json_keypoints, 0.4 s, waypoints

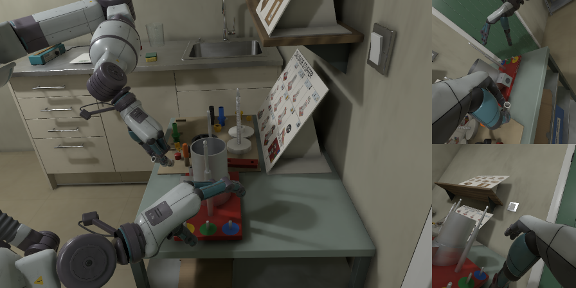R 823 -255 973, 54 51 -67, 63 28 72, 119, tips 21 -14 152, 30 130 154, 6 130 154. L 652 31 931, 19 21 -96, -77 63 -1, 2, tips 22 -42 153, 24 -74 154, 9 -56 79. Base. Camera 875 -734 1419, -6 86 -51, 100 4 -6
{"right": {"points": [758.6, -316.5, 1053.7, 778.9, -274.7, 923.1, 866.7, -235.1, 1023.3], "thumb": [21.3, -13.6, 151.9], "index": [29.9, 129.7, 153.6], "middle": [5.8, 130.3, 154.5]}, "left": {"points": [629.4, 5.7, 1045.8, 643.3, 37.6, 930.4, 660.4, 23.6, 930.7], "thumb": [21.7, -42.2, 153.0], "index": [24.3, -73.9, 154.5], "middle": [8.7, -55.5, 78.8]}, "base": [0.0, 0.0, 0.000]}

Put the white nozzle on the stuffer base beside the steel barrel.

{"right": {"points": [758.4, -316.5, 1054.3, 778.8, -274.7, 923.6, 866.5, -235.1, 1023.9], "thumb": [21.2, -13.5, 151.9], "index": [30.0, 129.5, 153.6], "middle": [5.7, 130.2, 154.5]}, "left": {"points": [586.8, -59.6, 1013.2, 639.7, -17.9, 913.4, 649.9, -35.1, 913.5], "thumb": [22.8, -49.8, 150.9], "index": [25.5, -66.1, 152.8], "middle": [8.7, -55.3, 79.0]}, "base": [0.1, 0.1, 0.000]}
